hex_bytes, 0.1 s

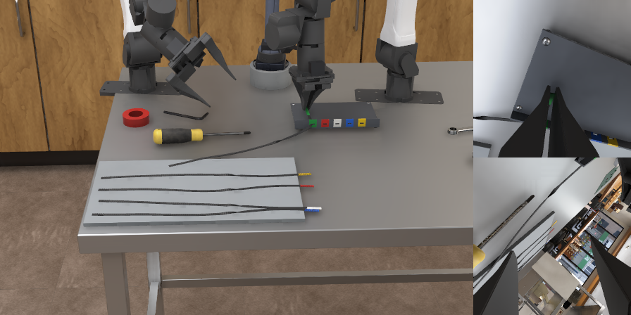R -43 673 1514, 70 47 -53, 69 -63 35, 75. L 144 730 1555, 4 98 -17, 98 0 21, 6. Camera 754, 0 48 88, 100 1 0

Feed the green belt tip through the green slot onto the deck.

80080080080080080000088C8087E57E380376AF0F
